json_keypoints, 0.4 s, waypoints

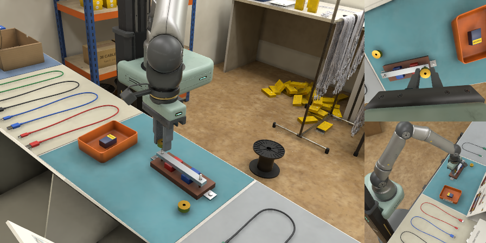R 412 -339 873, 0 0 -100, -99 13 0, 26. Base. Camera 896 -790 1337, -58 62 -52, 71 71 5
{"arm": {"points": [412.2, -338.8, 993.0, 434.9, -341.5, 873.0, 389.5, -335.7, 872.9]}, "base": [0.0, 0.0, 0.000]}

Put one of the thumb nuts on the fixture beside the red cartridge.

{"arm": {"points": [412.6, -339.8, 987.6, 422.6, -341.0, 867.7, 402.8, -338.4, 867.6]}, "base": [-0.1, -0.1, 0.000]}
